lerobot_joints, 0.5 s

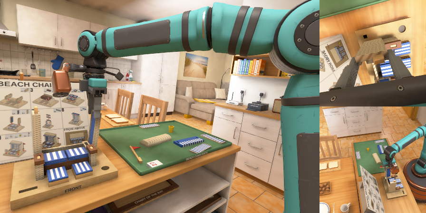R joints -50 7 90 0 84 -65, 491 508 985, 0 -1 -100, -91 -41 0, 56. Base. Camera -127 427 1136, 95 -24 -18, -22 -97 9
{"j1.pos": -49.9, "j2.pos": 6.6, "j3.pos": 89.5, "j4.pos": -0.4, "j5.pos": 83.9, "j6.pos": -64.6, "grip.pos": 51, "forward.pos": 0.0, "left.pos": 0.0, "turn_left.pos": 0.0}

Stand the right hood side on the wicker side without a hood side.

{"j1.pos": -52.8, "j2.pos": 8.3, "j3.pos": 85.0, "j4.pos": -3.8, "j5.pos": 88.4, "j6.pos": -61.5, "grip.pos": 42, "forward.pos": 0.0, "left.pos": 0.0, "turn_left.pos": 0.0}
